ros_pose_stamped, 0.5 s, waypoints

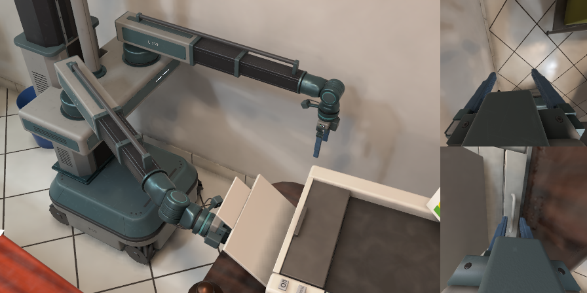R 832 -431 812, 95 10 -28, -28 -3 -96, 27. L 793 170 640, 0 0 -100, 0 -100 0, 80. Camera 1057 -1055 1825, -34 63 -70, 88 48 0
right_pose: {position: {x: 0.8320, y: -0.4307, z: 0.8119}, orientation: {x: -0.596, y: 0.534, z: -0.402, w: 0.445}}
right_gripper: {position: 0.0270}
left_pose: {position: {x: 0.7933, y: 0.1699, z: 0.6405}, orientation: {x: -1.000, y: 0.000, z: 0.001, w: 0.001}}
left_gripper: {position: 0.0800}

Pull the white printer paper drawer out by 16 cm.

right_pose: {position: {x: 0.8573, y: -0.4268, z: 0.8068}, orientation: {x: -0.597, y: 0.535, z: -0.401, w: 0.444}}
left_pose: {position: {x: 0.7931, y: 0.1700, z: 0.6412}, orientation: {x: -1.000, y: 0.000, z: 0.001, w: 0.001}}
